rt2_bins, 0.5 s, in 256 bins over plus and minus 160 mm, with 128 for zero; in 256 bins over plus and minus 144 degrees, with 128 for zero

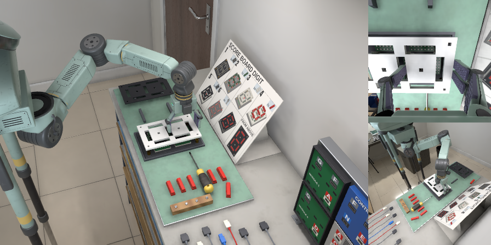R 724 -19 66, 0 0 -100, 100 -1 0, 99. Base. Camera 333 -1082 1115, 26 69 -67, 94 -34 0

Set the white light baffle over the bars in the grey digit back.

0 128 128 125 128 128 128 56 128 128 128
